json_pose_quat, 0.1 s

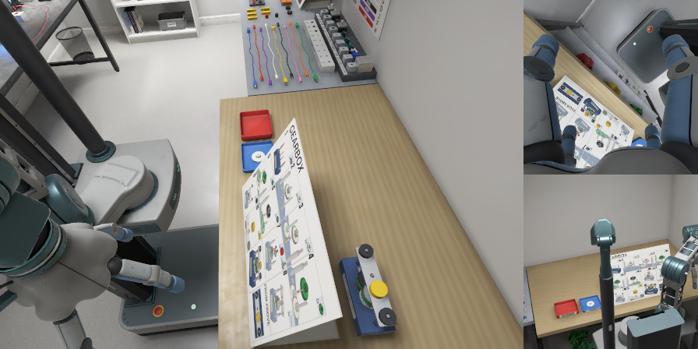R 184 -340 1131, 0 0 -100, 0 100 0, 160, tips 0 -93 158, 93 0 158, 0 93 158, -93 0 158. Base. Camera 414 -475 1553, 2 60 -80, 99 -11 -5
{"arm": {"position": [0.184, -0.340, 1.131], "rotation": [0.000, 0.000, 1.000, 0.000], "gripper": 0.160, "thumb": [0.000, -0.093, 0.158], "index": [0.093, 0.000, 0.158], "middle": [0.000, 0.093, 0.158], "ring": [-0.093, 0.000, 0.158]}, "base": [0.000, 0.000, 0.000]}

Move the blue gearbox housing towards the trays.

{"arm": {"position": [0.183, -0.340, 1.131]}, "base": [0.038, 0.000, -0.012]}
